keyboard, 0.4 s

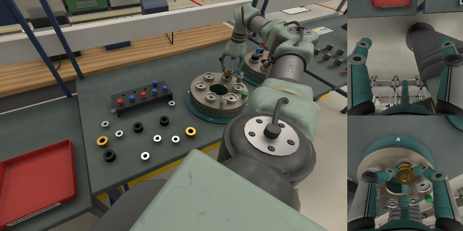R 269 464 692, 0 100 -1, 68 -1 -73, 36, tips 0 -25 146, 23 13 146, -22 13 146. L -342 219 17, 0 100 0, 60 0 80, 142, tips 0 82 147, 71 -41 147, -71 -41 147. Base. Head -53 49. Camera 583, 0 75 66, 100 0 0

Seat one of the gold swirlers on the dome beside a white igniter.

R> a2 f3 w1 x15
